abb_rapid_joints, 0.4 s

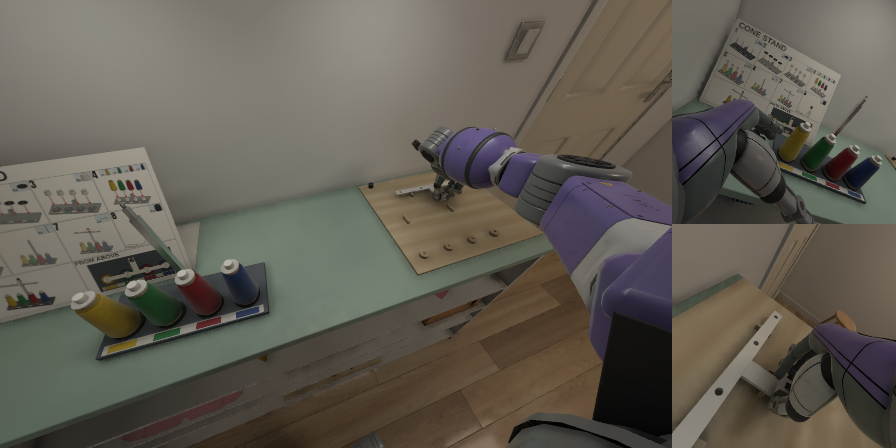R joints 88 60 -69 54 44 -81 99, 502 -623 31, 0 0 -100, -17 -99 0, 19, tips 15 28 124, 24 62 125, 6 61 126, -10 40 64. L joints 132 120 -119 115 143 -41 -9, 355 358 175, 15 -85 -50, -99 -17 0, 96, tips 15 12 123, 21 -106 124, 4 -106 125, -13 -107 122. Torso joints 409. Base. Head -29 46. Camera 165 -39 490, 61 -34 -72, -48 -87 0
T_ROB_R: MoveAbsJ [88.2,60.3,-68.5,54.1,43.8,-81.1,99.0], vmax, fine, tool0;
T_ROB_R: g_MoveTo 19.2;
T_ROB_R: Set_thumb [15.3,27.7,124.3];
T_ROB_R: Set_index [23.7,62.4,125.1];
T_ROB_R: Set_middle [6.0,61.4,125.7];
T_ROB_R: Set_ring [-9.9,40.5,64.0];
T_ROB_L: MoveAbsJ [132.3,120.4,-118.6,115.1,143.4,-41.1,-9.1], vmax, fine, tool0;
T_ROB_L: g_MoveTo 96.0;
T_ROB_L: Set_thumb [15.0,12.0,123.1];
T_ROB_L: Set_index [21.1,-105.7,124.2];
T_ROB_L: Set_middle [4.0,-106.2,125.3];
T_ROB_L: Set_ring [-12.5,-106.9,121.6];
Set_torso [408.6];
Set_base [0.0,0.0,0.0];
Set_head [-29.0,45.8];

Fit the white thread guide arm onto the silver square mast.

T_ROB_R: MoveAbsJ [89.9,62.7,-67.5,59.0,43.8,-85.1,98.3], vmax, fine, tool0;
T_ROB_R: g_MoveTo 4.2;
T_ROB_R: Set_thumb [16.7,46.7,118.6];
T_ROB_R: Set_index [22.9,54.9,122.7];
T_ROB_R: Set_middle [5.5,51.9,121.9];
T_ROB_R: Set_ring [-9.9,40.5,60.0];
T_ROB_L: MoveAbsJ [132.4,120.4,-118.6,115.0,143.4,-41.1,-9.2], vmax, fine, tool0;
Set_base [-0.2,-0.1,0.0];
Set_head [-28.8,45.8];
